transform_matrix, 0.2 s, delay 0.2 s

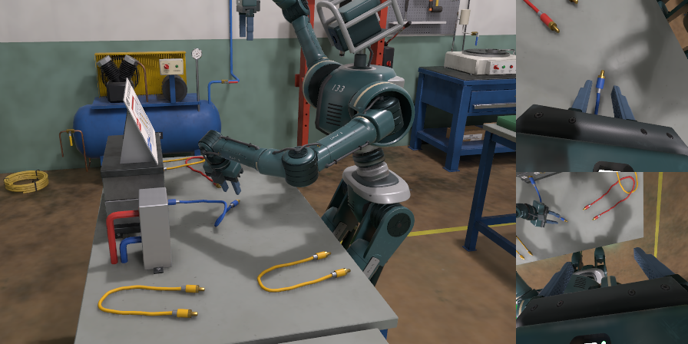R 347 -230 1368, 0 0 -100, 0 -100 0, 110. L 449 28 919, -33 -37 -87, -74 67 0, 36. Base. Camera 688 1404 1517, -21 -91 -36, -97 23 1
right matrix: 1.000 -0.002 0.001 0.347 -0.002 -1.000 0.000 -0.230 0.001 0.000 -1.000 1.368; gripper: 0.110
left matrix: -0.580 -0.744 -0.332 0.449 -0.644 0.669 -0.372 0.028 0.499 -0.002 -0.867 0.919; gripper: 0.036
base: 0.000 0.000 0.000

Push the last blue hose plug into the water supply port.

right matrix: 1.000 -0.002 0.001 0.347 -0.002 -1.000 0.001 -0.231 0.001 -0.001 -1.000 1.368
left matrix: -0.580 -0.745 -0.329 0.449 -0.645 0.667 -0.373 0.027 0.497 -0.004 -0.868 0.911
